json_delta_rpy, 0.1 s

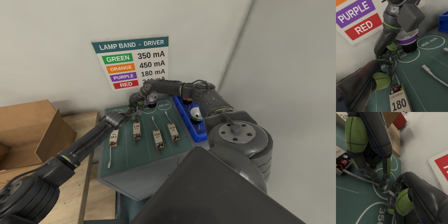R 607 -312 900, 15 -6 -99, 69 72 6, 12, tips 17 28 106, 18 66 108, 6 43 75, -10 40 67, -22 39 60. L 519 -239 906, -2 -26 -97, -85 51 -12, 0, tips 33 -78 95, 29 -112 120, 5 -40 64, -10 -38 59, -22 -37 54. Base. Head -47 47. Camera 77 -60 1446, 47 -50 -73, -73 -69 0

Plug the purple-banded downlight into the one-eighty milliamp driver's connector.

{"left": {"position": {"x": -0.2, "y": 0.1, "z": -2.0}}}
